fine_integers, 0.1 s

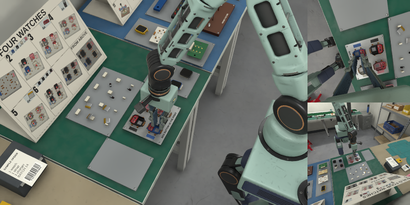R 401 25 41, 0 1 -100, 100 -2 0, 15. Base. Camera 114 636 1114, 26 -51 -82, -90 -44 0
40119,2511,4083,-22357,-22013,-131,1501,0,0,0

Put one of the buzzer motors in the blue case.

40119,2503,4083,-22361,-22008,-130,2517,-18,2,-1
